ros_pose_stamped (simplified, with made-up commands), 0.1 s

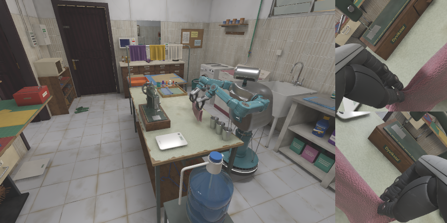R 601 -81 960, 1 0 -100, 98 21 1, 0, tips 15 35 125, 21 50 125, 4 51 125. L 602 92 961, 1 -1 -100, -99 13 -1, 0, tips 15 -37 125, 22 -51 126, 5 -51 125. Base. Camera 1112 1268 1576, -16 -87 -46, -98 18 1
right_pose: {position: {x: 0.6010, y: -0.0810, z: 0.9604}, orientation: {x: 0.630, y: 0.777, z: 0.006, w: 0.003}}
right_gripper: {position: 0.0004}
right_thumb: {thumb_x: 0.0149, thumb_y: 0.0349, thumb_z: 0.1252}
right_index: {index_x: 0.0212, index_y: 0.0497, index_z: 0.1255}
right_middle: {middle_x: 0.0040, middle_y: 0.0509, middle_z: 0.1255}
left_pose: {position: {x: 0.6016, y: 0.0921, z: 0.9607}, orientation: {x: -0.658, y: 0.753, z: -0.005, w: 0.001}}
left_gripper: {position: 0.0000}
left_thumb: {thumb_x: 0.0155, thumb_y: -0.0369, thumb_z: 0.1254}
left_index: {index_x: 0.0222, index_y: -0.0510, index_z: 0.1258}
left_middle: {middle_x: 0.0046, middle_y: -0.0511, middle_z: 0.1252}
base: {forward: 0.0000, left: 0.0000, turn_left: 0.000}

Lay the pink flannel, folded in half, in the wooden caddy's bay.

right_pose: {position: {x: 0.6010, y: -0.0818, z: 0.9604}, orientation: {x: 0.630, y: 0.777, z: 0.006, w: 0.003}}
right_gripper: {position: 0.0000}
right_thumb: {thumb_x: 0.0182, thumb_y: 0.0674, thumb_z: 0.1111}
right_index: {index_x: 0.0190, index_y: 0.0290, index_z: 0.1157}
right_middle: {middle_x: 0.0048, middle_y: 0.0412, middle_z: 0.1203}
left_pose: {position: {x: 0.6015, y: 0.0914, z: 0.9609}, orientation: {x: -0.658, y: 0.753, z: -0.004, w: 0.001}}
left_gripper: {position: 0.0002}
left_thumb: {thumb_x: 0.0189, thumb_y: -0.0704, thumb_z: 0.1102}
left_index: {index_x: 0.0186, index_y: -0.0308, index_z: 0.1158}
left_middle: {middle_x: 0.0049, middle_y: -0.0408, middle_z: 0.1195}
base: {forward: 0.0000, left: -0.0167, turn_left: 0.002}
